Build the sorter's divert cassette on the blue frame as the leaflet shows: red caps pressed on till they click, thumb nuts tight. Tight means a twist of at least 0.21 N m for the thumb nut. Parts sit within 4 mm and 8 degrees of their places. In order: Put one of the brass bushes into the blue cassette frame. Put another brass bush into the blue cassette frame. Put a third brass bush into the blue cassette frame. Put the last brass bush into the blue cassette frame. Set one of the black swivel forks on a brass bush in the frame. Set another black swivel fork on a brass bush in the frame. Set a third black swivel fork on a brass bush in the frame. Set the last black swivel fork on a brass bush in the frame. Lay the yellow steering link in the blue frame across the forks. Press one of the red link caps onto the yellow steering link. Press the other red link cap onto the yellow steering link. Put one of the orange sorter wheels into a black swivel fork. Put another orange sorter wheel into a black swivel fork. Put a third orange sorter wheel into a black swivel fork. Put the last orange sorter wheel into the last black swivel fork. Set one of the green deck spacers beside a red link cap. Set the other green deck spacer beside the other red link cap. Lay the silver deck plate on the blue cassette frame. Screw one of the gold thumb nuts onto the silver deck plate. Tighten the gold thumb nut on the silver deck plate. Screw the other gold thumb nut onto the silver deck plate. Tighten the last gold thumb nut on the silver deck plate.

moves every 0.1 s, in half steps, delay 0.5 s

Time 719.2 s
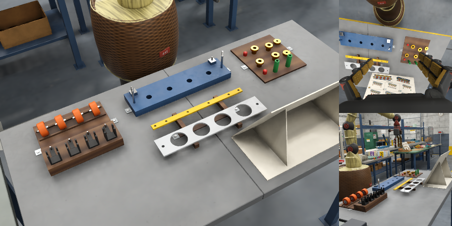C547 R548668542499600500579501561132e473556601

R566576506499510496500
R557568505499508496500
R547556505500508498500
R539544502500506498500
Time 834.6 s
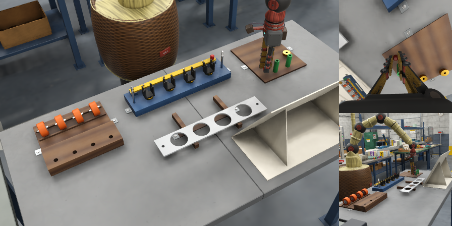C547 R580727527500600499503501600014e513587574

R381492476500528502500
R379492476500530502500
R379492476500530502500
R379492476500528502500
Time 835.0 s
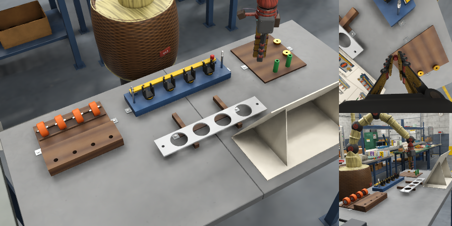C547 R567715524501600499514501599014e501577576

R379492476500528502500
R379492474498528502500
R379492474498530502500
R379494474500530502500
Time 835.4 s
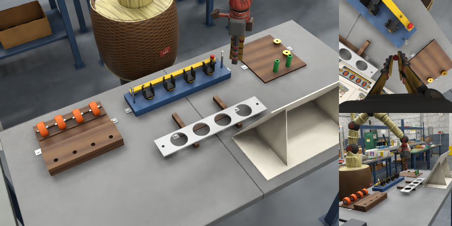C547 R546714519501600499531500595014e491573576

R381496476500528502500
R381496476501528504500
R381494474499528504500
R379496476499530504500
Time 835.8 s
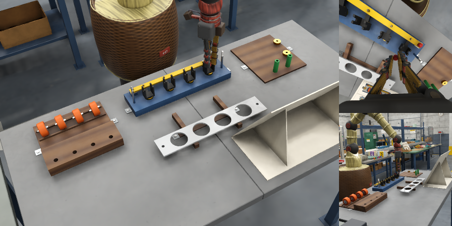C547 R519712513501600499551500586014e477569577

R381496476498528502500
R383496477500528502500
R389496476500526502500
R400502479501524504500
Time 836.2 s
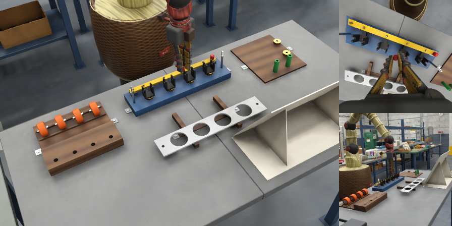C547 R495712508501600500568500574014e467567576

R416512482499520504500
R442528489498514502500
R467540495498508502500
R486534500500504502500
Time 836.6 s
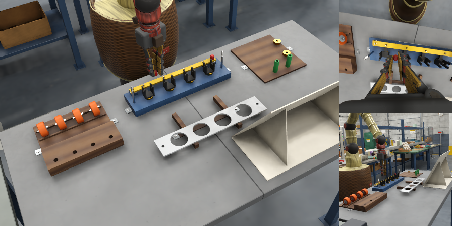C547 R471712503501600500581499559014e458567575

R496522501
R500506500
hold
hold
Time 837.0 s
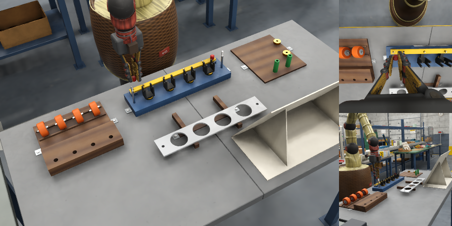C547 R456716500500600500588500548014e454569570

hold
R500498502
R503498504
R503498506
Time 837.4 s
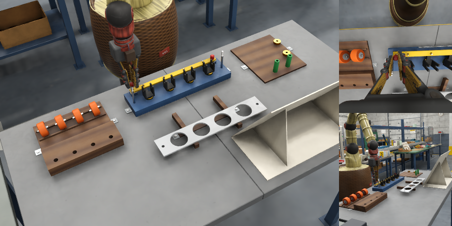C547 R455720499499600500588501547014e454571568

hold
hold
hold
R500506502
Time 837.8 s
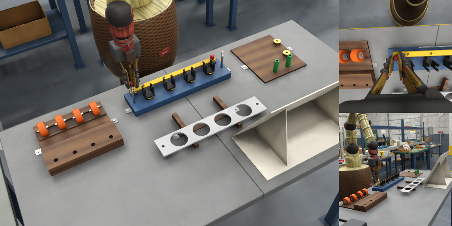C547 R455720499499600500588500547014e454571567

R500514502
R501520504
R500518502498500500500
R500514502
R501510504
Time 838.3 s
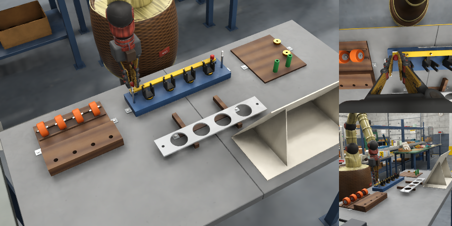C547 R455720500499600500588500547014e454571567

hold
hold
R500504502
R500500502
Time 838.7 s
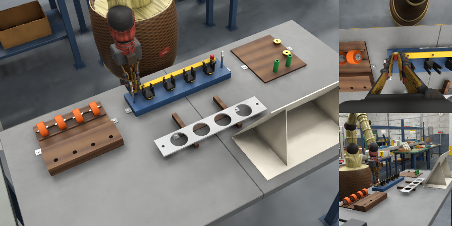C547 R455724499499600500588501547014e454573565

R500496502
R500492502
R500490502
hold
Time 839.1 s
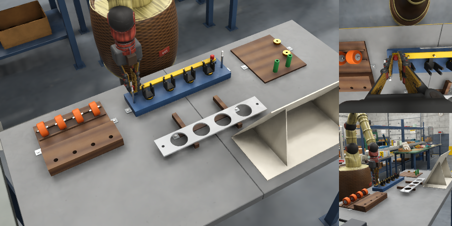C547 R455725499499600499588501547014e454573565

hold
R500490502500500500520
hold
hold
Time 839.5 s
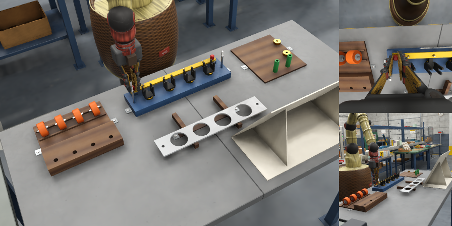C547 R455725499499600500588501547014e454573565

hold
hold
hold
hold
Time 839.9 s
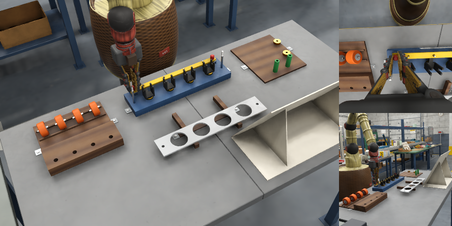C547 R455725499499600500588501547014e454573565

hold
R501494504
R501482504
R499462504
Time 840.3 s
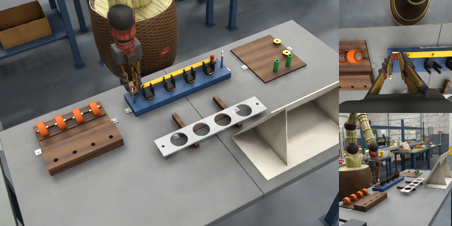C547 R455723499499600499588501547030e454572566

R496440503
R483432494
R461438480
R439464469
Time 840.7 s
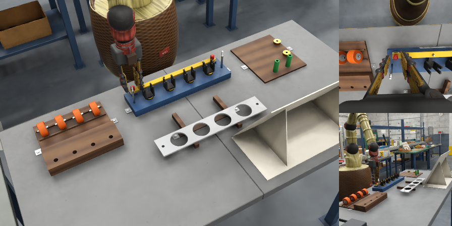C547 R455723499499600500588501547034e454572566

R423492459500498500500
R416516456
R412524455500498500500
R417524458
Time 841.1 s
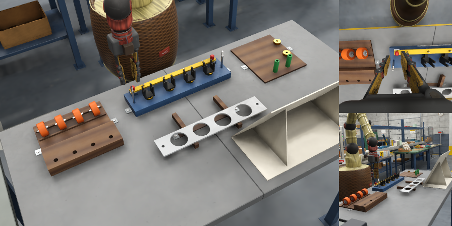C547 R452711498499600499588501547034e452567572

R426522465
R443520472
R459524480
R476524489498498502500
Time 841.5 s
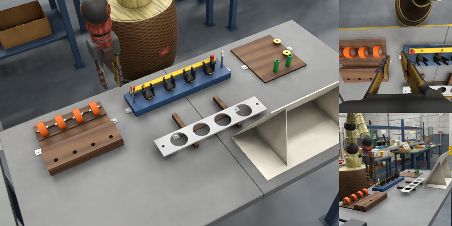C547 R435712488500600500587500548034e445571565

R490520498
R498510500
hold
hold
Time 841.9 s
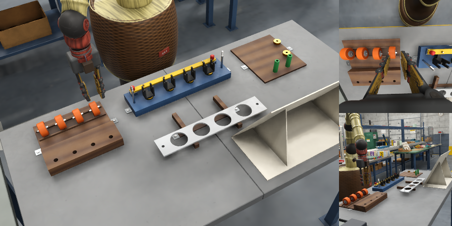C547 R423718482500600500587500549034e439577557

hold
hold
R501502504
R503508506500502500500
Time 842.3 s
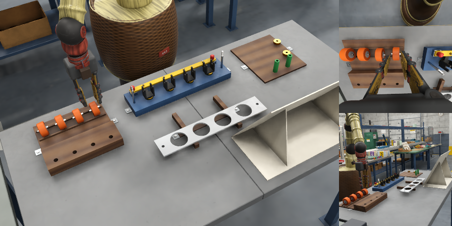C547 R421721481499600500587501549034e438578555

R503518506
R501522504
R500518502
R500510502
hold
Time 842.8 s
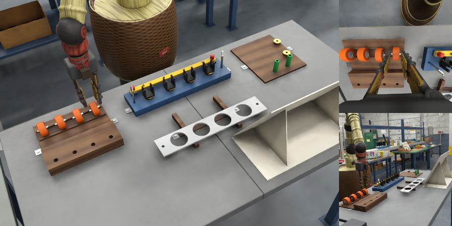C547 R421722481499600500587501549034e438579555

hold
hold
hold
hold
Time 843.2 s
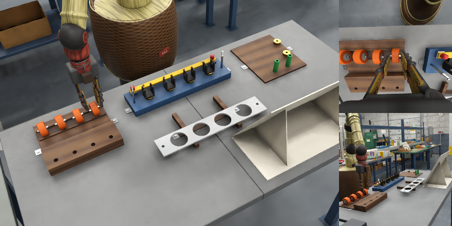C547 R422726481499600500587501548034e438581553

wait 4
R499496504500500500480
hold
R500496502
hold
R500496502
hold
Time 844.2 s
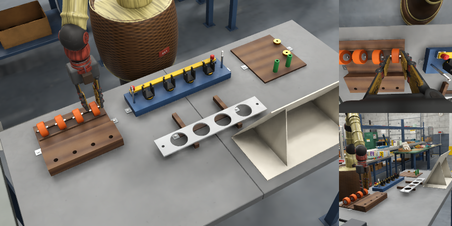C547 R422726481499600500587501548034e438581553

hold
hold
R501490504
R501480504
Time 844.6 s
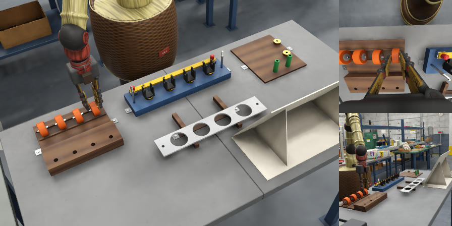C547 R422726481499600500587501548024e438581553

R500460502
R503436504
R515416506
R536406513
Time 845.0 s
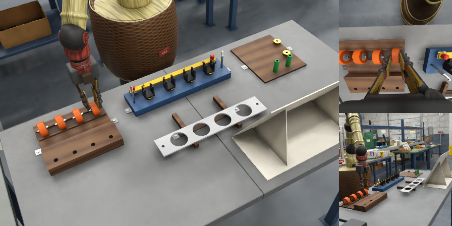C547 R422726481499600500587500548024e438581553

R562414521
R585432526
R600450529500502500500
R606458531
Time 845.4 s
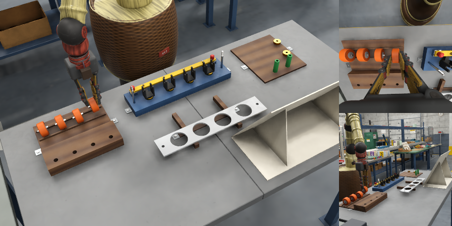C547 R422717482499600500587501548024e440575559

R606466532
R604478533502500498500
R596498530
R583518526
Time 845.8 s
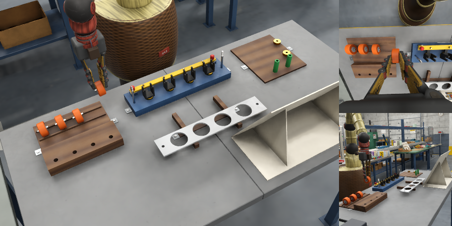C547 R435702485499600499588501548024e448567570

R564532521
R543538516
R524536511
R509526507
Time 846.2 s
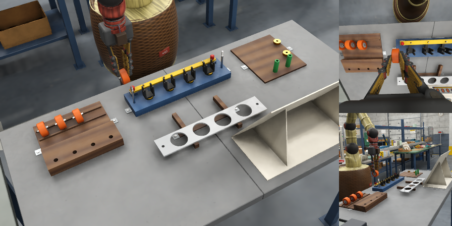C547 R457697491498600499588502547024e455564576

R503514504
hold
hold
hold
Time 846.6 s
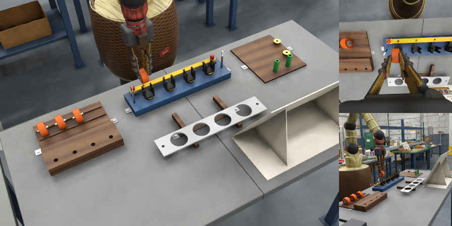C547 R468703495499600500588501548024e458566574

R500500502
R502506502
R502508502
R501508504
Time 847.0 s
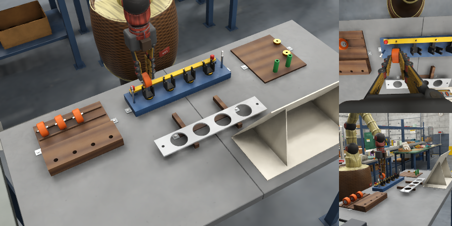C547 R469707495499600500588501548024e459567573

R501506504
R501506504
hold
hold
hold
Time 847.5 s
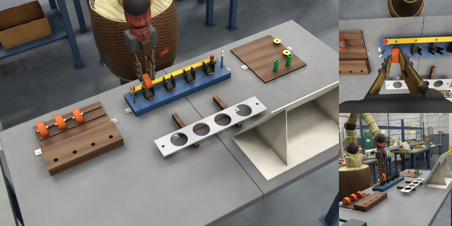C547 R469708494499600500588501548024e459568571

hold
R501504504
R501514504
R501524504
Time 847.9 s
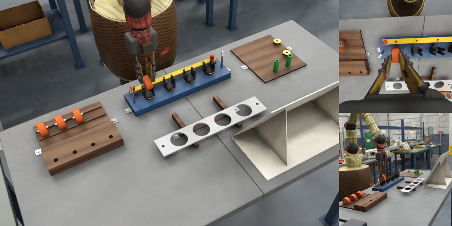C547 R469710495499600500588501548024e459568570

R501528504
R501524504
R501514504
R501504504
hold
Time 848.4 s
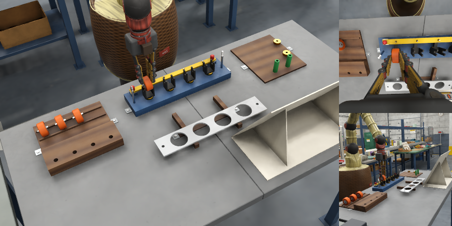C547 R469712495499600500588501548024e459569569

hold
R501500504500500500510
hold
hold
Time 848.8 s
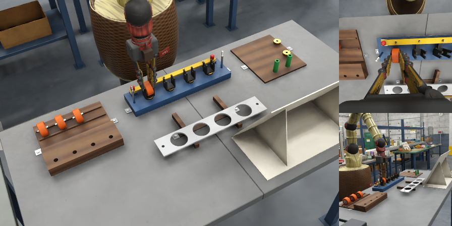C547 R469717495499600499588501547024e460571567

hold
hold
hold
R499490504
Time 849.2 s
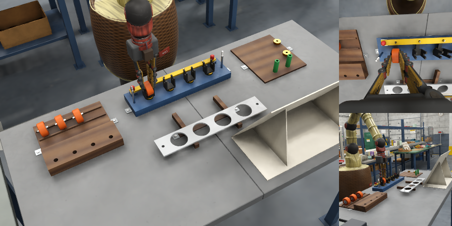C547 R469717495499600499588501547024e460571567

R501480504
R498464502
R494448501
R479448495
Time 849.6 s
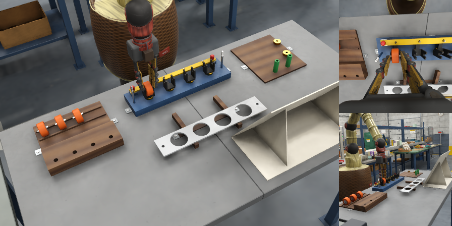C547 R470717495499600499588501547034e460571567

R457462486
R432482478
R413494471
R400500467
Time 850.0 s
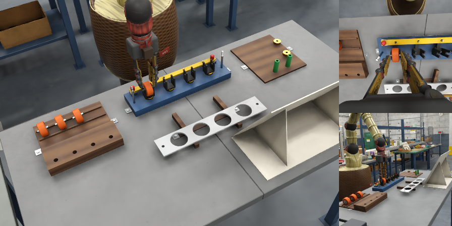C547 R469714495499600499588501547034e459570569

R394506466500500500500
R392514466
R392520466
R394524466
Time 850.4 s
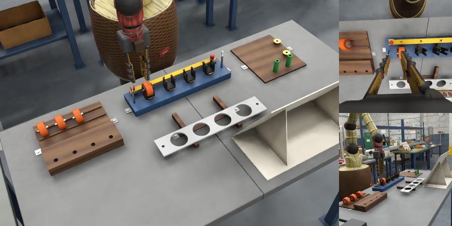C547 R459707492499600499588501548034e454568570

R396524465
R402524468
R415520472
R432518480
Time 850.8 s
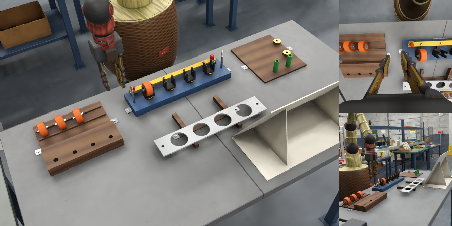C547 R438709484500600500588500548034e445572562

R452520487
R471524494
R488520498
R498512500
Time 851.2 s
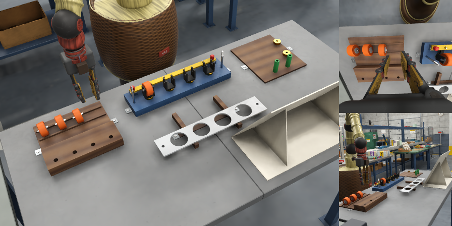C547 R419714477500600500588500548034e438577556

hold
hold
hold
R501504504
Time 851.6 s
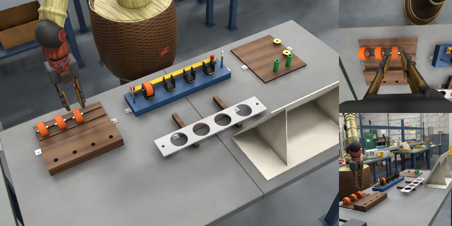C547 R408719474500600500588500548034e432582551

R503510504
R503518504
R502520502
R501518504
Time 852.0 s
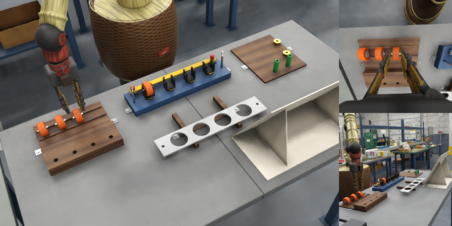C547 R408721474499600500588501548034e432583550

R501512504
hold
hold
hold
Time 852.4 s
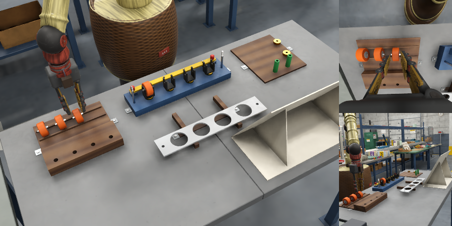C547 R408724474499600500588501548034e432584549

R500496502
hold
R500496502500500500480
hold
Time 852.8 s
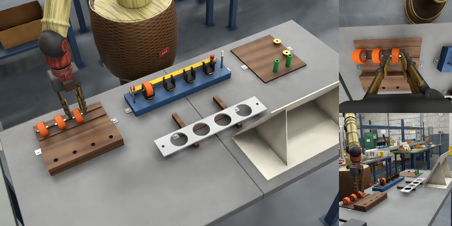C547 R408726474499600500588501548034e431585548

hold
hold
hold
hold
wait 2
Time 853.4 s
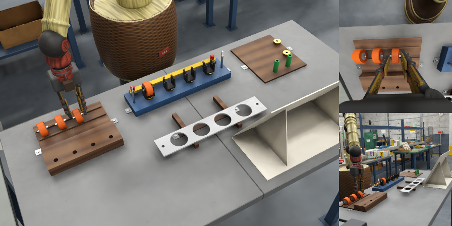C547 R408726474499600500588501548029e431585548

R500490502
R500480502
R501460504
R503438506
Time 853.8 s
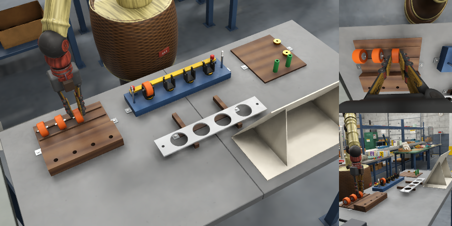C547 R408726474499600500588501548024e431585548

R513418508
R533410515
R558420524
R582442534
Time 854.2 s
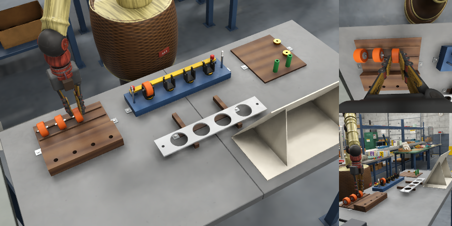C547 R408723474499600500588501548024e432584549

R597460540
R602468543
R604470543
R604472545
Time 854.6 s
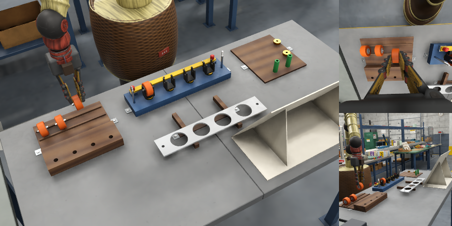C547 R414707476499600499588501548024e437575559

R606476545
R606482545
R608490544
R608498544
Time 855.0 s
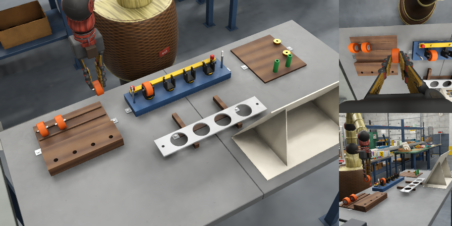C547 R435700484498600499588502548024e446568568

R606506543
R604512543
R595514538
R582516536
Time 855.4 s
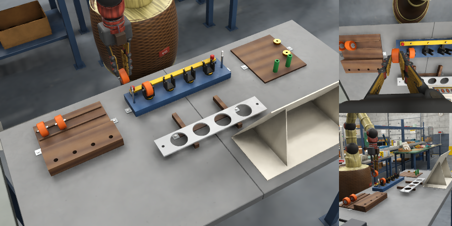C547 R454697491498600499588502548024e452565575

R563520529
R543526520
R526528510
R511524506
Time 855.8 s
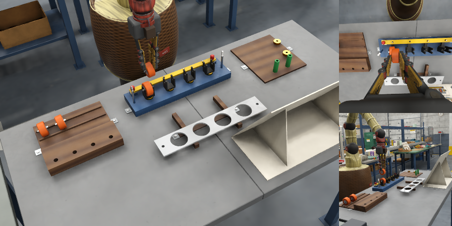C547 R475699499498600499588502548024e459563580

R502512502
R498504502
hold
hold
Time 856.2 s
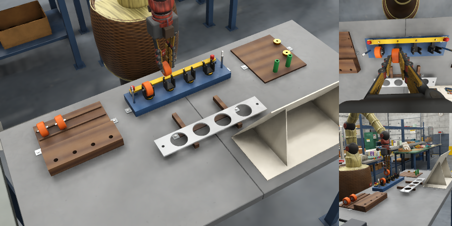C547 R487704505499600500588501548024e464565579

hold
R500500502
R500504500
R500506500
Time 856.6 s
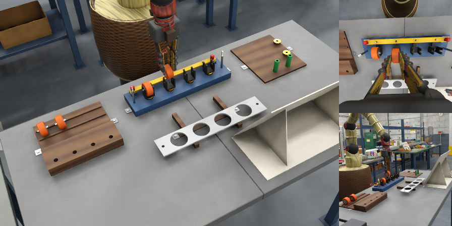C547 R488707505500600500588501548024e465565578

R500508502
R498508502
R498506502
hold
hold
